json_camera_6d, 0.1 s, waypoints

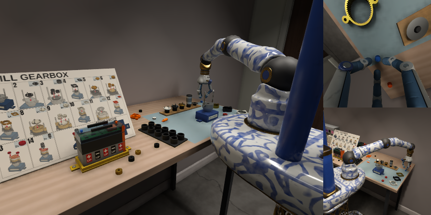R 288 -82 1203, -2 95 30, -95 -11 29, 28, tips 0 -22 146, 19 11 147, -19 11 146. Base. Camera 332, 2 -95 -30
{"arm": {"position": [0.288, -0.082, 1.203], "rotation": [-0.312, 0.279, -0.908, -0.950, -0.115, 0.292], "gripper": 0.028, "thumb": [0.000, -0.022, 0.146], "index": [0.019, 0.011, 0.147], "middle": [-0.019, 0.011, 0.146]}, "base": [0.000, 0.000, 0.000]}

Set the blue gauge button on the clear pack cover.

{"arm": {"position": [0.288, -0.077, 1.204], "rotation": [-0.318, 0.285, -0.904, -0.948, -0.113, 0.297], "gripper": 0.029, "thumb": [0.000, -0.022, 0.147], "index": [0.020, 0.012, 0.147], "middle": [-0.019, 0.011, 0.147]}, "base": [0.000, 0.000, 0.000]}
